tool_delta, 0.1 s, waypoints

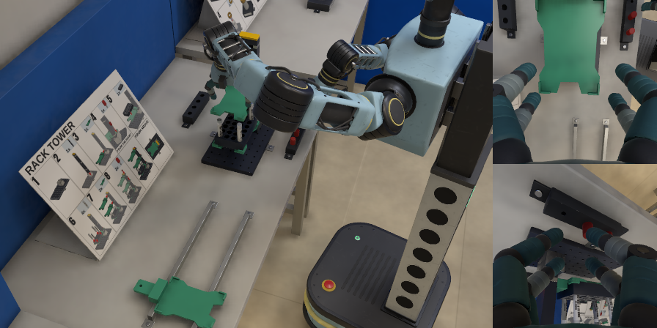R 174 1033 1264, -43 90 -8, 20 1 -98, 22, tips 19 -19 131, 19 19 131, -19 20 131, -19 -20 131. L -32 866 1149, 10 94 33, 95 1 -32, 80, tips 19 49 132, 19 -47 132, -19 -48 132, -19 48 132. Base. Camera 1117, 0 70 71, 100 0 0

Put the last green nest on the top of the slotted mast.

R505516513504497510501t500500500i500500500m500500500r500500500 L458507474499500501496t500499500i500500500m500501500r500499500 B500500500
